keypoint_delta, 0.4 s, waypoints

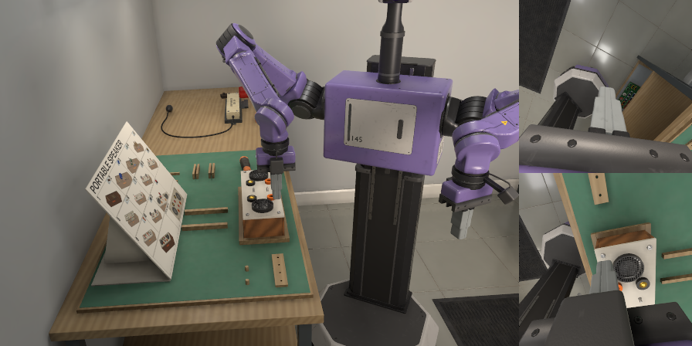R 21 579 1030, 0 100 0, -100 0 -5, 0. L 413 578 829, 0 100 0, -94 0 -35, 0. Base. Camera 732, -2 45 89, 100 4 0

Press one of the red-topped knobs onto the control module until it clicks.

R490486533504499489495499488 L500500500496500499504500502 B500500500
